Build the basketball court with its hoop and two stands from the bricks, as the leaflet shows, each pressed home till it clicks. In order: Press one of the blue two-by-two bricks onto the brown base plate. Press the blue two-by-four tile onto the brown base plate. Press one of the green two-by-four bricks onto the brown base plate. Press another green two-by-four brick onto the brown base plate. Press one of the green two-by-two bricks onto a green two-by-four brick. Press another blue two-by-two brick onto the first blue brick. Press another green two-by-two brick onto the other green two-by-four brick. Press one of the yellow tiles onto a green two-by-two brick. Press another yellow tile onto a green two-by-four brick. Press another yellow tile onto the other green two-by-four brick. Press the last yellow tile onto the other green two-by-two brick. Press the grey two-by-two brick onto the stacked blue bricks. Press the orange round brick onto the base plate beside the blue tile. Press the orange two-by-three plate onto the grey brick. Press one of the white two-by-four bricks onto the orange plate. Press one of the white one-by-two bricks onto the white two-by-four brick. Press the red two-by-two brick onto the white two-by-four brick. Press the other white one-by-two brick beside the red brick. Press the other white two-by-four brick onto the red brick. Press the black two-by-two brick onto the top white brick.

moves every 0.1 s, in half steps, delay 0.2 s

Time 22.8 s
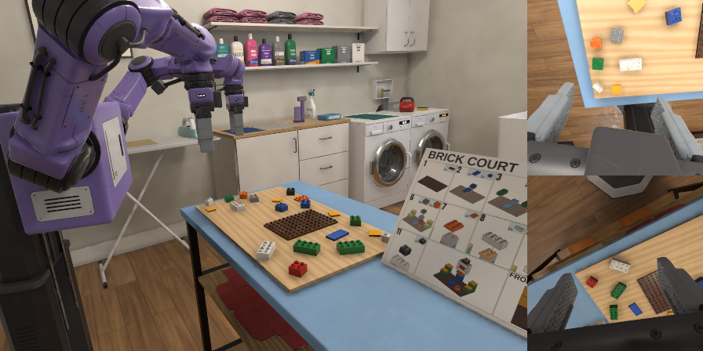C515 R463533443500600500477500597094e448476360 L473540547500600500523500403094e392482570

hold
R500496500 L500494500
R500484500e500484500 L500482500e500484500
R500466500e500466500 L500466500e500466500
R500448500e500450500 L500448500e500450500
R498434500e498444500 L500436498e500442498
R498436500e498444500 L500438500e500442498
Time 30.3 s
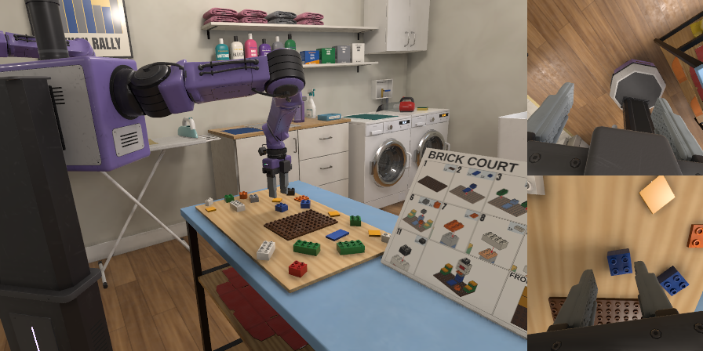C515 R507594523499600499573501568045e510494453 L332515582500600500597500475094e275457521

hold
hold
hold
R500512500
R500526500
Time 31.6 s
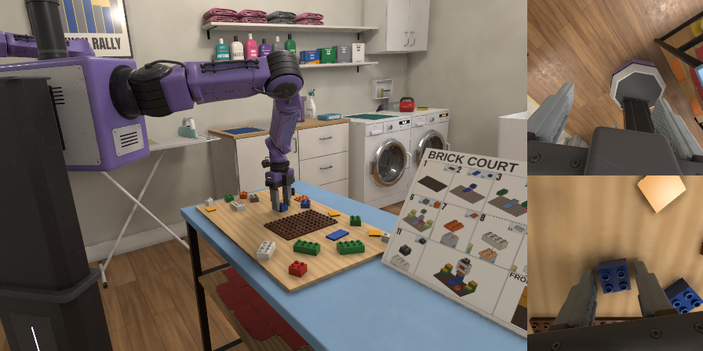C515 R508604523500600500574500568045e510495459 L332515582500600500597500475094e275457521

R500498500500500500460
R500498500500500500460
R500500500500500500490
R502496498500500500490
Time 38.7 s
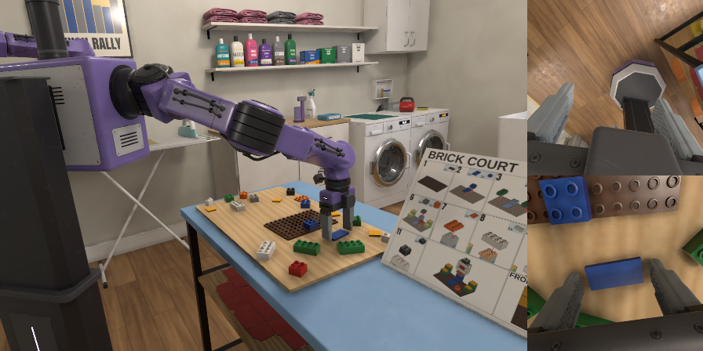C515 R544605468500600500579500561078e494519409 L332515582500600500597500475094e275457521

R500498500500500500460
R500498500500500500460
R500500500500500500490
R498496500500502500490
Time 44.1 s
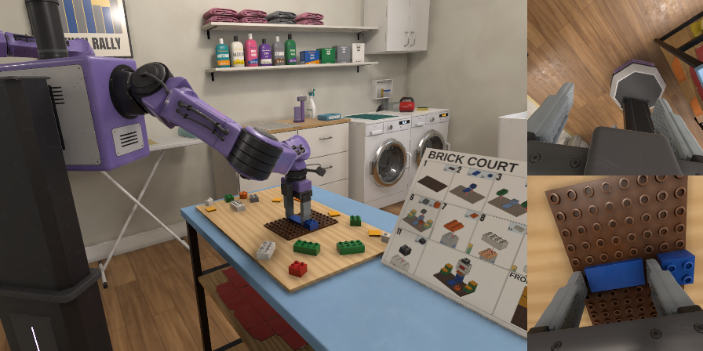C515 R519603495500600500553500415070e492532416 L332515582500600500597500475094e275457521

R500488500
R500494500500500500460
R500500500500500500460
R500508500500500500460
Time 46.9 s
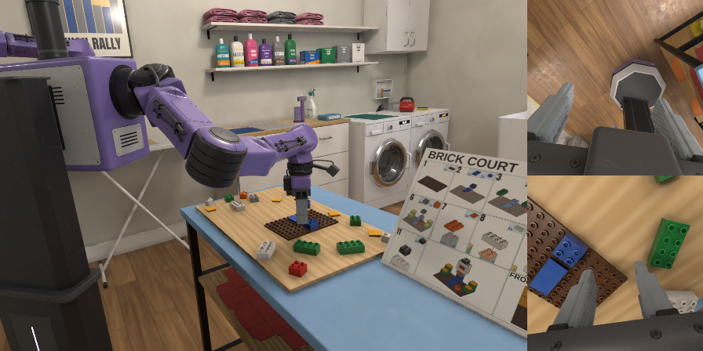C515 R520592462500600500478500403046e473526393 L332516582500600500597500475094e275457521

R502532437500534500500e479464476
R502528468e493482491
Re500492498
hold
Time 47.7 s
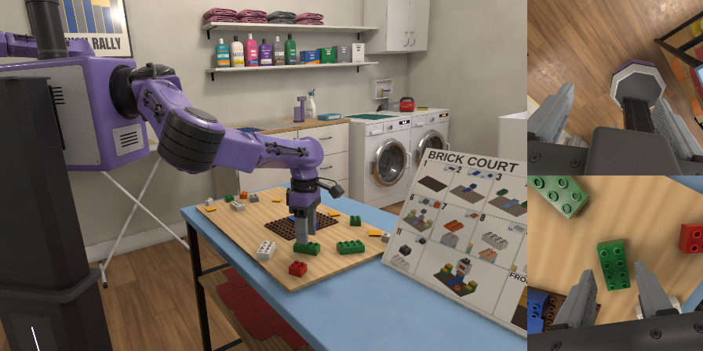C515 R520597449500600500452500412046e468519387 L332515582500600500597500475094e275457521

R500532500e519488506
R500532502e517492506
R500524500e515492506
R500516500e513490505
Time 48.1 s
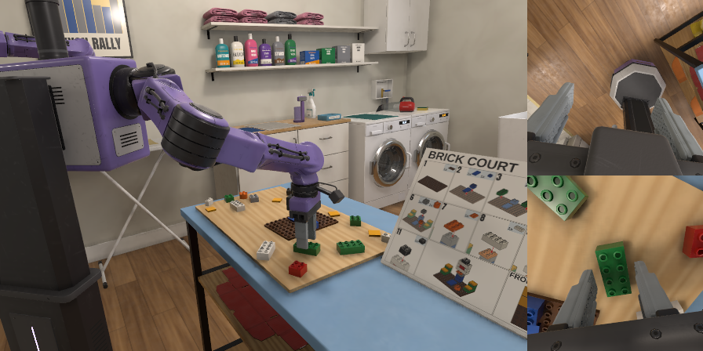C515 R520602449500600500452500412046e471517388 L332516582500600500597500475094e275457521

Re510486503
R500502500500500500460
R500498500500500500460
R500498500500500500460
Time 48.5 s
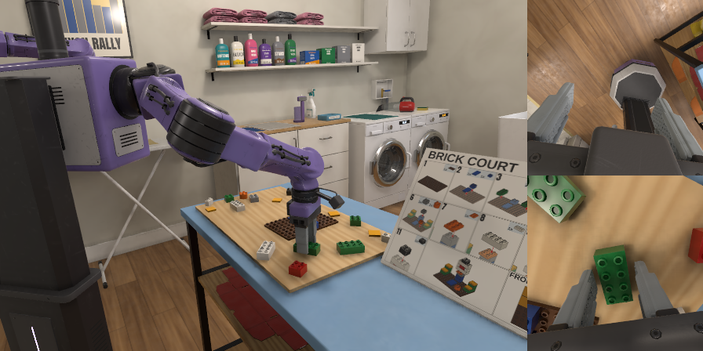C515 R520604449500600500452500412042e472515388 L332515582500600500597500475094e275457521

R500500500500500500490
R498498502500500500490e506492501
R495482509500502500490e512474501
R489464524500508498500e518460502
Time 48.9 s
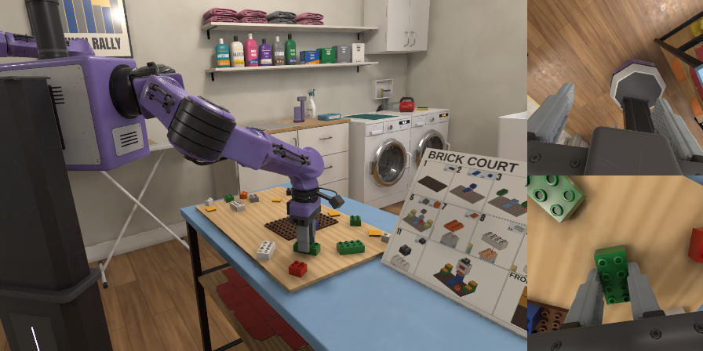C515 R520604449500600500452500412031e473515388 L332516582500600500597500475094e275457521

R474454555500530500500e531458510
R458458586500554500500e541482523
R447474609500572500500e549514536
R445492613500576500500
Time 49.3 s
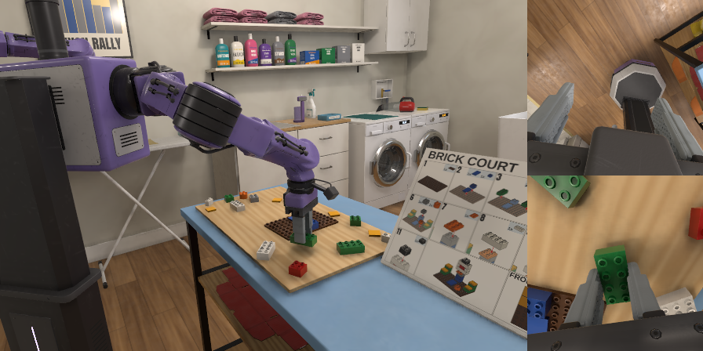C515 R517597456500600500440500420031e477509390 L332515582500600500597500475094e275457521

R456512590500556500500
R473526558500532502500
R485524528
hold
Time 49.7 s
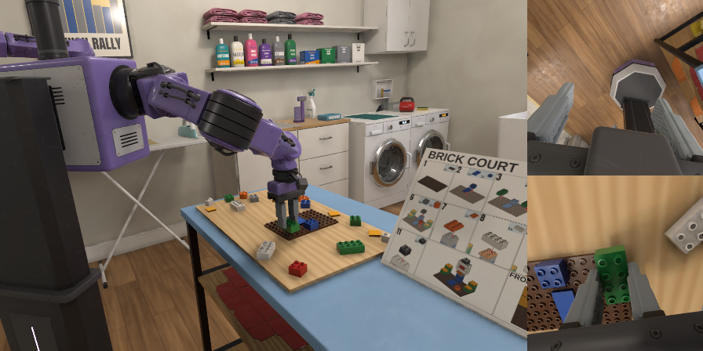C515 R509598473500600499416500445031e485515397 L332516583500600500597500475094e275457521

R498504502502502500500
hold
hold
hold
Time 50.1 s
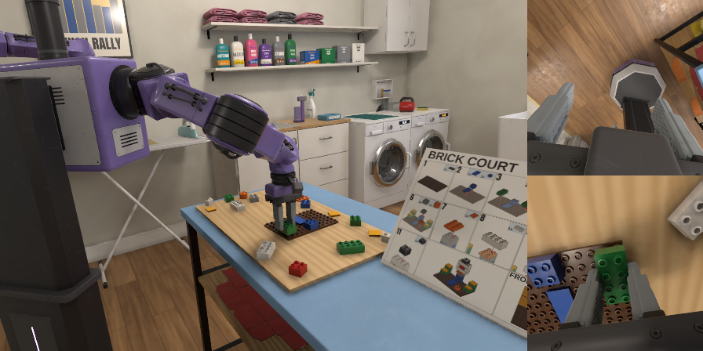C515 R508600474500600500415500447031e486516398 L332515582500600500597500475094e275457521

R502506498
R503512496
R502512500
hold
R496502502
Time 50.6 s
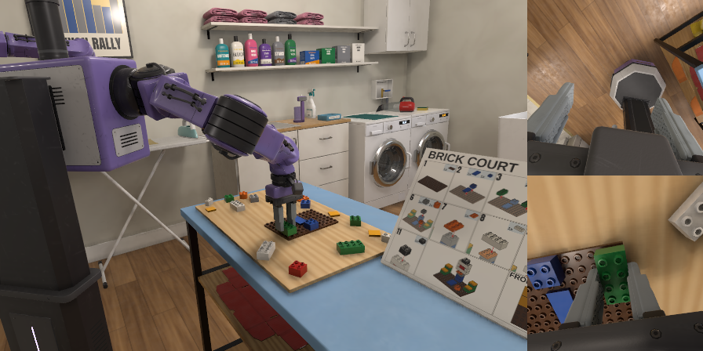C515 R509601473500600500415500447031e486516398 L332516582500600500597500475094e275457521

R498502498
R500500498
R504502498
R502506500
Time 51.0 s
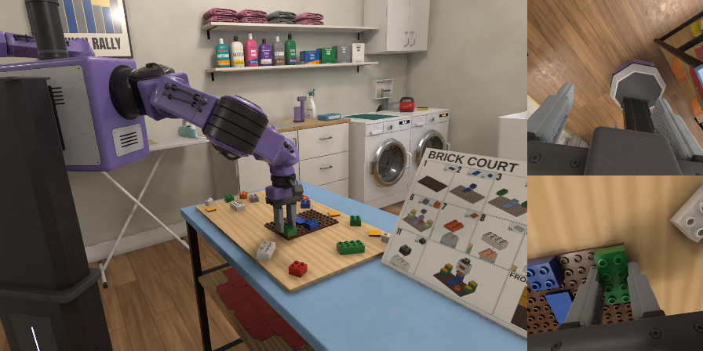C515 R508601474500600500415500447031e486516398 L332516582500600500597500475094e275457521

R500512500
R500518500
R500524500
R500528500
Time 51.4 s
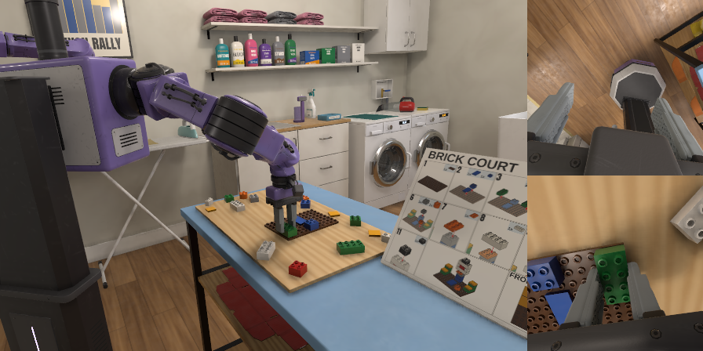C515 R509601474500600500415501447031e486516399 L332515582500600500597500475094e275457521

R500526500
R500516500
R500504500
R500502500
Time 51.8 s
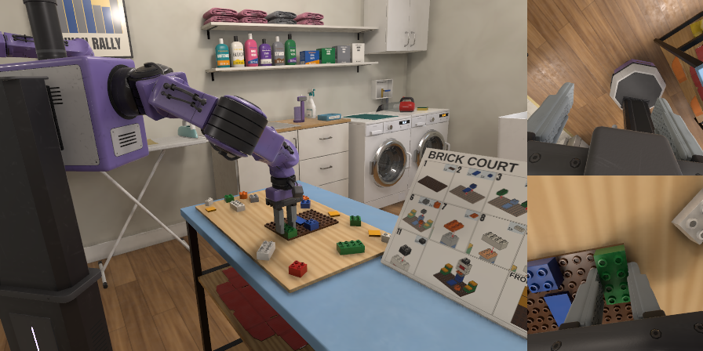C515 R509602474501600501415501447031e486517399 L331516582500600500597500475094e275457521

hold
hold
hold
hold
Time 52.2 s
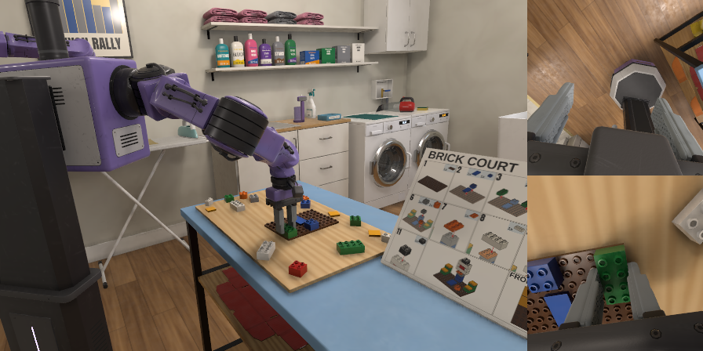C515 R509602474501600500415501447031e486517399 L332516582500600500597500475094e275457521

hold
R500500500498498500511
hold
R500500500
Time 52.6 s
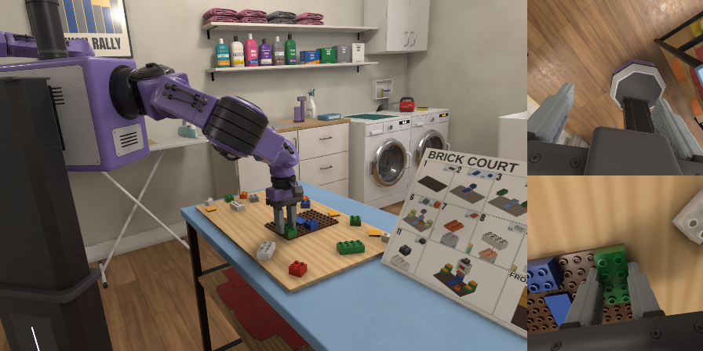C515 R509602474500600500415500447042e486516399 L332515582500600500597500475094e275457521

hold
R500488500
R502468498
R518452486500488502500
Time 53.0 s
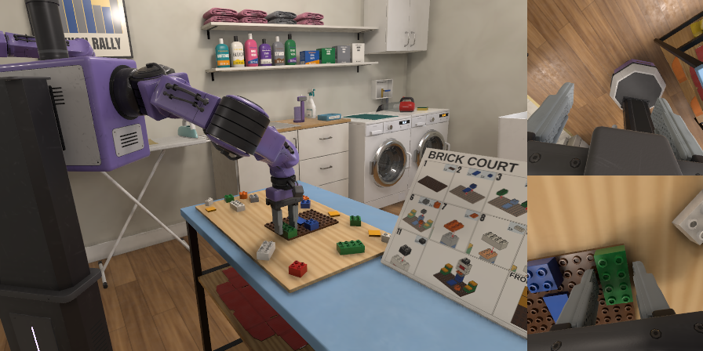C515 R509602474500600500415500447042e486516399 L332515582500600500597500475094e275457521

R548448462500466502500
R576458443500440500500
R592478430500418500500
R598494428500406500504
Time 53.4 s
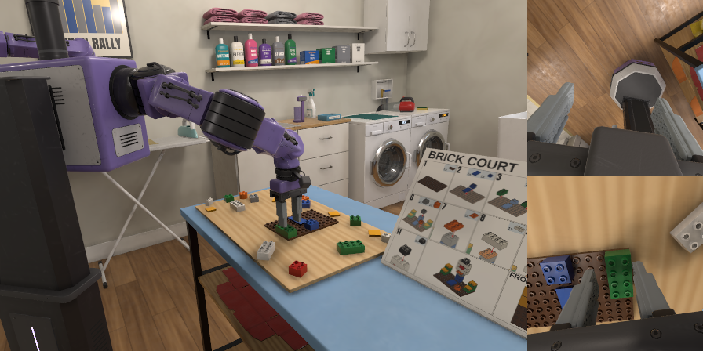C515 R515594469500600500425500434042e484512396 L332516582500600500597500475094e275457521

R600502426500402500500
R600504426500402500500
R602508425500406498500
R591514433500422498500
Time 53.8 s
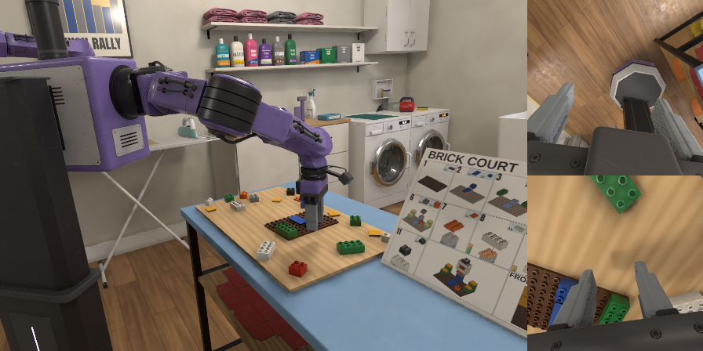C515 R532593456499600500471500404046e484506395 L332515582500600500597500475094e275457521

R570522447500446498500
R544522466500470500500
hold
hold
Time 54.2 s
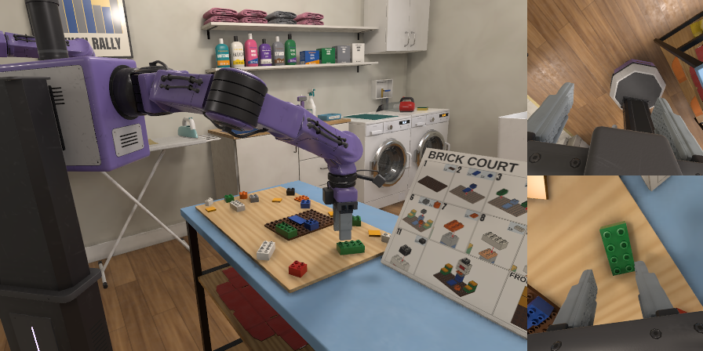C515 R545596446500600500508500400046e487505397 L332515582500600500597500475094e275457521

hold
hold
hold
R500514498
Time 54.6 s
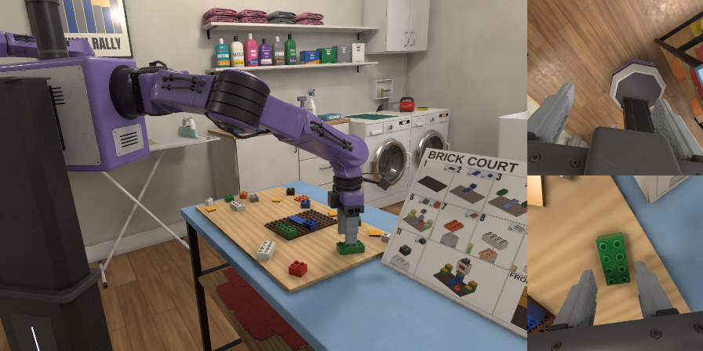C515 R546597446500600500510500400046e488505398 L332515582500600500597500475094e275457521

R502526500
R502534500
R500532500
R500524500
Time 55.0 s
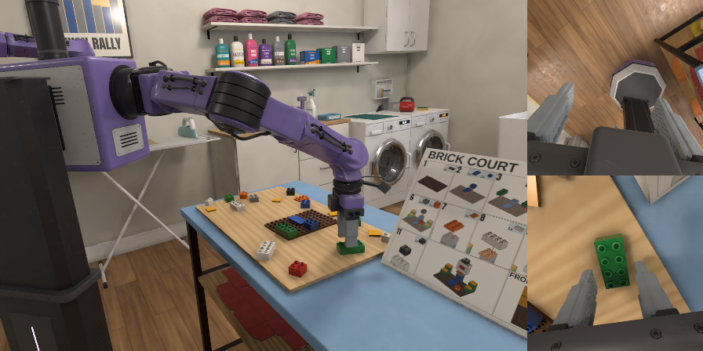C515 R546600446500600500510500400046e488507399 L332515582500600500597500475094e275457521

R498516500
hold
R500502500500500500460
R500498500500500500460
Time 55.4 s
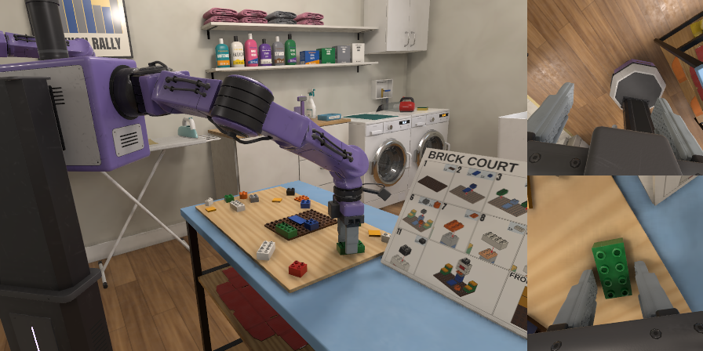C515 R546604446500600500510500400046e489508399 L332515582500600500597500475094e275457521

R500498500500500500468
hold
R500496500
R499478506
R498458520500504500500
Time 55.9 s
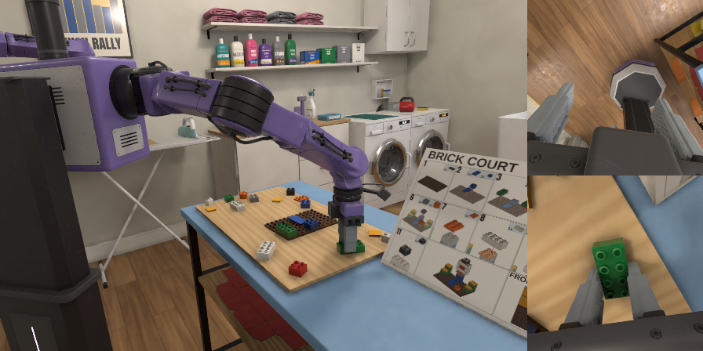C515 R546604446500600500510500400031e489508399 L332515582500600500597500475094e275457521

R495448557500524500500
R491448596500550500500
R489464624500576500500
R488480634500592500500
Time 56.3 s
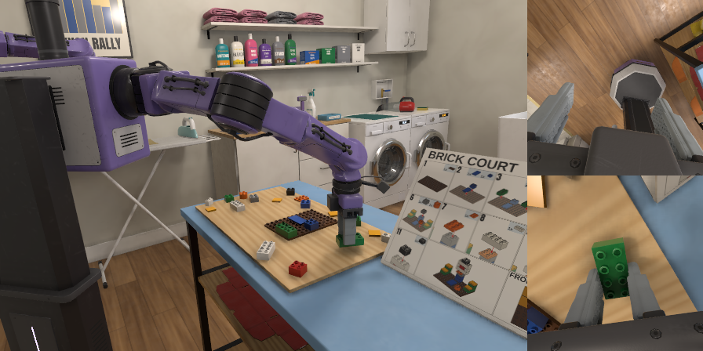C515 R545597451500600500502500400031e490507400 L332515582500600500597500475094e275457521

R488494634500600500500e553512574
R488498634500602500500e554506584
R488506632500598500500e553496592
R488516630500588500500
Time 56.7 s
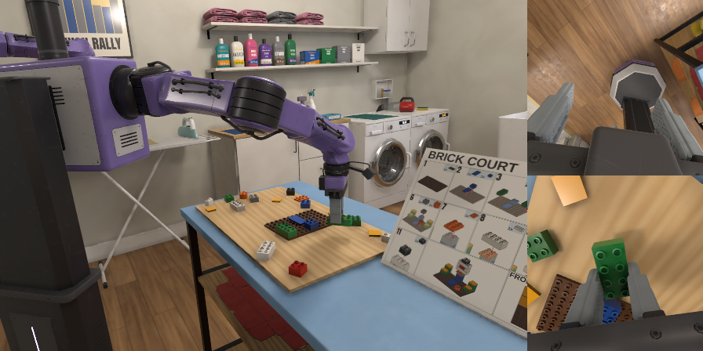C515 R543594473500600500452500412031e499508412 L332515582500600500597500475094e275457521

R490528602502562500500
R494534569502536498500
R498528532
hold
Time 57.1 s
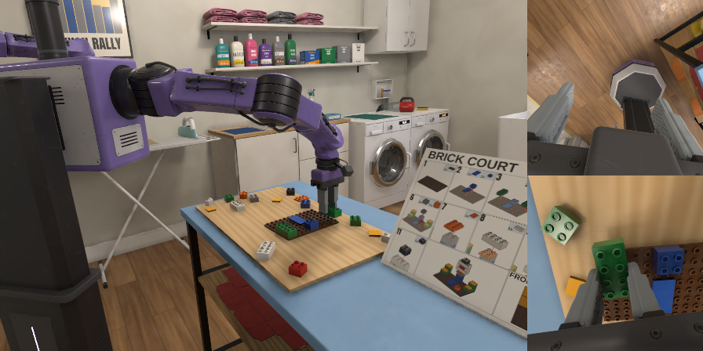C515 R542597494500600499417499444031e506506428 L332516583500600500597500475094e275457521

hold
hold
hold
hold
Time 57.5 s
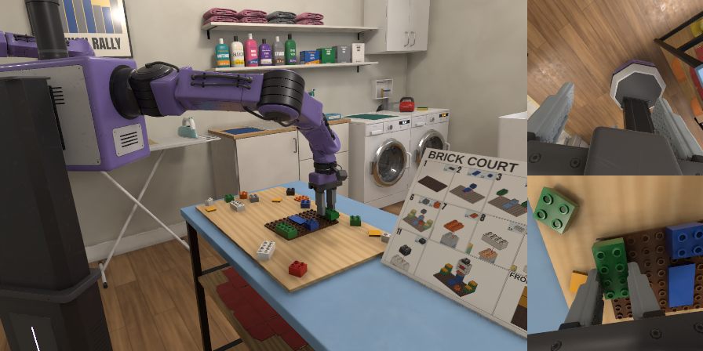C515 R542600496500600500415500447031e507506430 L332515582500600500597500475094e275457521

R502506498
R503512496
R502512500
R498506502
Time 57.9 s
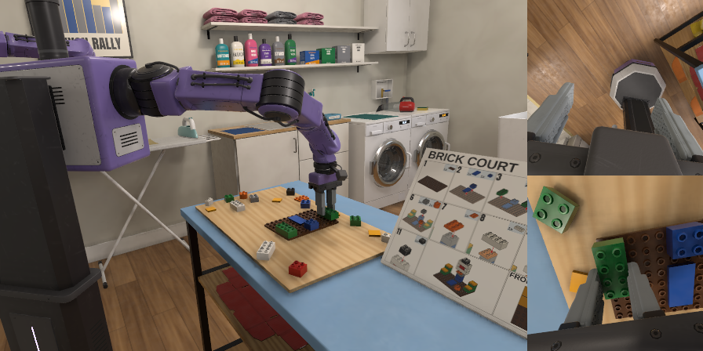C515 R542600496500600500415500447031e507506431 L332516582500600500597500475094e275457521

R496502500
R496502497
R500500496
R504500498
